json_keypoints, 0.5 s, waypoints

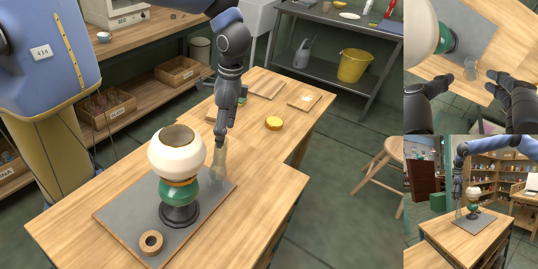R 858 -13 252, 0 0 -100, -28 96 0, 68, tips 0 -48 176, 15 43 178, -15 43 178. Camera 1088 -573 746, -36 67 -65, 87 50 4
{"arm": {"points": [857.8, -13.1, 372.1, 869.9, -55.5, 252.2, 845.1, 29.0, 252.1], "thumb": [0.0, -47.7, 176.5], "index": [15.2, 42.7, 178.0], "middle": [-15.2, 43.0, 178.1]}}

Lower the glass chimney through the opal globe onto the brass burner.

{"arm": {"points": [852.8, -16.2, 347.1, 862.8, -49.5, 227.1, 843.5, 17.7, 227.2], "thumb": [0.0, -33.6, 176.3], "index": [15.2, 35.4, 177.8], "middle": [-15.2, 34.5, 177.8]}}
